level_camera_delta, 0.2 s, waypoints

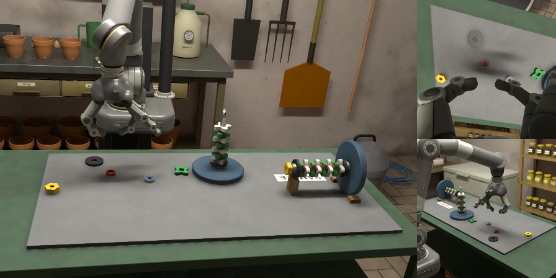R -222 573 1234, 1 100 0, 94 -1 35, 34, tips 0 -30 158, 30 125 157, 0 27 160, -30 124 157. Base. Camera 713, 4 41 91, 100 -9 0

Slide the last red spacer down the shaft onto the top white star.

R497547499499495500501t500500500i500500500m500500500r500500500 B500500500
